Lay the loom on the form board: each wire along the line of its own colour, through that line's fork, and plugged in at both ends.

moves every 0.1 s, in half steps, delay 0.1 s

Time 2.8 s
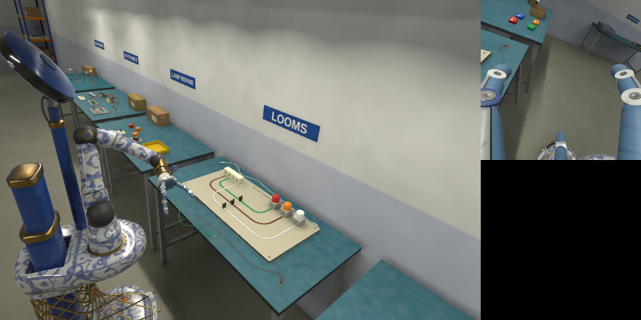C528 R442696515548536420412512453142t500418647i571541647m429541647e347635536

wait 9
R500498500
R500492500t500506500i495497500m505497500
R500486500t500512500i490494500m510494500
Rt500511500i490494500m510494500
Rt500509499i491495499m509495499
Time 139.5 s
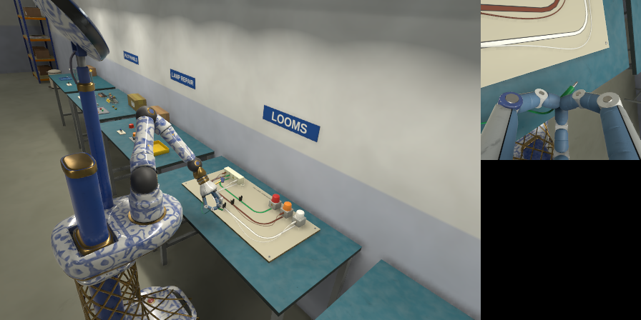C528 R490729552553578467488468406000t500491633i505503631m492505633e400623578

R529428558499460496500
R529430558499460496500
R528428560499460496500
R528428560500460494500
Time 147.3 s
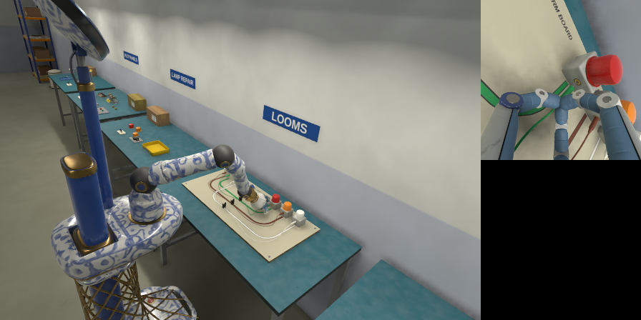C528 R555750584554570546583465456000t500491634i505503632m492505634e493640517

R506506500
R506504500
R506500503
R504498507
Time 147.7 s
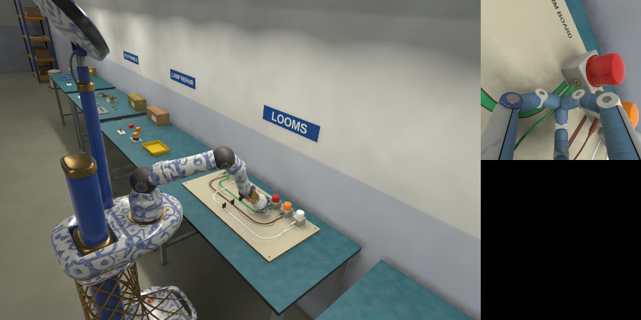C528 R557751584554570546583465456000t500491634i505503632m492505634e494641517

R506496509
R508496511t500508494i492495494
R510496513t500509493i491495493m512493490
R513498513t500510493m513492490
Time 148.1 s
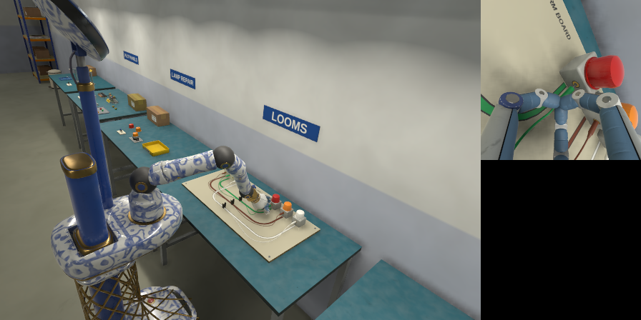C528 R557750586554571546583465456000t500491634i505503632m492505634e493642518

R514498511
R517498514i491495493
R518498516
R520498517
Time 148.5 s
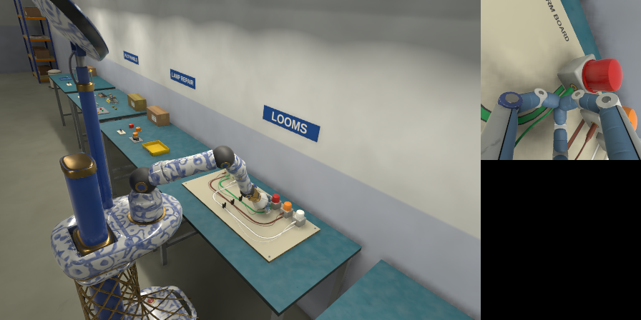C528 R558750586554571545583465456000t500490634i504502631m491504634e493642519

hold
hold
hold
R521500516t500515490i487493489m519491485
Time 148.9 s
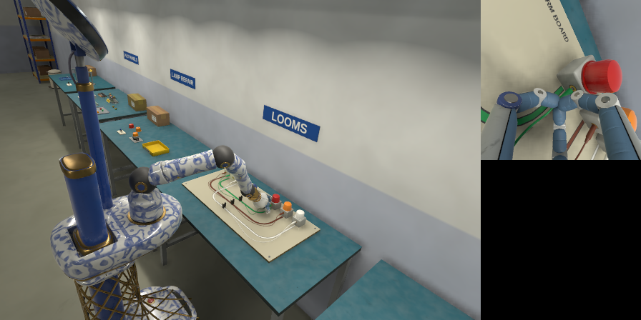C528 R558750587554571545583465457001t500490634i504502630m490503633e493642520

R524500519t500517487i485492486m522490481
R525500520t500518487
R527500521
Ri486492487
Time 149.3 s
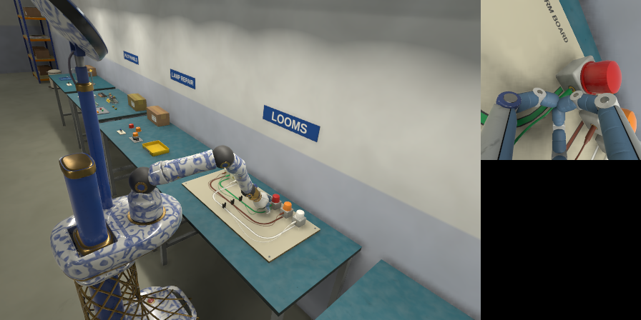C528 R559750587553571545583465457001t500489634i502501629m489502632e493642520

hold
hold
R508502509i487492488m523490483
R500502503t500513490i492495493m517493489
